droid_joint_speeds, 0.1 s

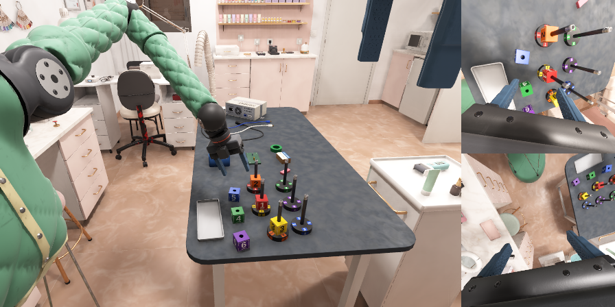R joints 115 28 -87 106 -64 98 -100, 642 19 607, 0 0 -100, 0 100 0, 110. L joints 15 107 -49 136 54 -44 -42, 473 540 165, 36 5 -93, 93 -16 35, 76. Torso joints 750. Camera 509 -239 642, -6 88 -47, 100 6 -1

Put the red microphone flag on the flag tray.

[0.00, 0.00, 0.00, 0.00, 0.00, 0.00, 0.00, 0.00, -0.23, -0.16, 0.11, -0.04, -0.56, 0.05, -0.98, 0.35, 0.002]
